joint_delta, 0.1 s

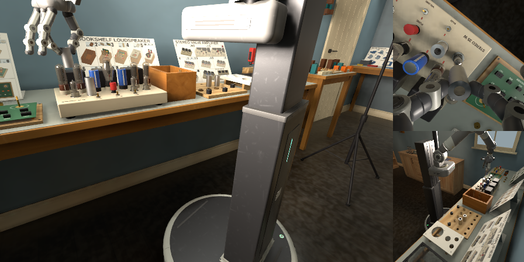R joints -5 44 43 96 -53 64 -63, 528 336 1047, -1 -1 -100, -30 96 0, 24, tips 0 -24 175, 30 95 176, 0 24 177, -30 94 176. Torso joints 884. Base. Camera -289 625 1086, 57 -71 -41, -77 -64 4

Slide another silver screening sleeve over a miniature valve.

R498529493511475462537485t500529487i500499500m500453473r500500500 B500500500
